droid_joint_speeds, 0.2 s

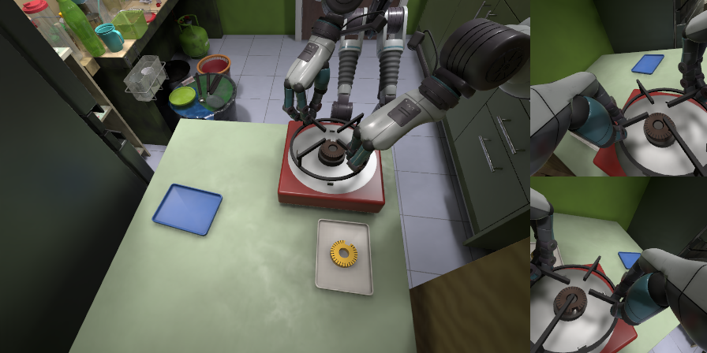R joints -4 132 35 136 -118 75 -46, 646 -262 151, 17 7 -98, 69 -72 7, 1, tips 21 45 153, 30 66 155, 5 67 154. L joints 116 25 -75 98 73 -60 30, 763 -148 149, -9 -19 -98, -70 72 -7, 1, tips 21 -46 154, 30 -66 156, 6 -67 154. Torso joints 291. Camera 1120 -258 602, -53 -16 -84, -15 98 -9

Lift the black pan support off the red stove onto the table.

[0.43, -0.44, -0.25, 0.00, 0.06, -0.01, -0.54, 1.00, 0.000, 0.000, 0.000, 0.000, 0.000, 0.000, 0.000, 0.000, 0.000, 0.12, -0.32, 0.03, -0.15, -0.05, -0.12, 0.18, 1.00, 0.000, 0.000, 0.000, 0.000, 0.000, 0.000, 0.000, 0.000, 0.000, 0.002]
